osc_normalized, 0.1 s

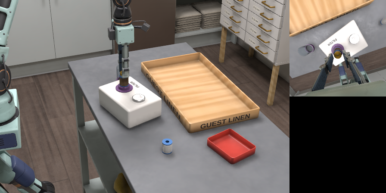R 493 83 166, 0 0 -100, 2 -100 0, 38. Base. Camera 191 -1383 974, 21 82 -53, 97 -25 0

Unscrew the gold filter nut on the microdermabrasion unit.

[0.000, 0.000, 0.000, 0.000, 0.000, 0.000, 0.45, 0.000, 0.000, 0.000]
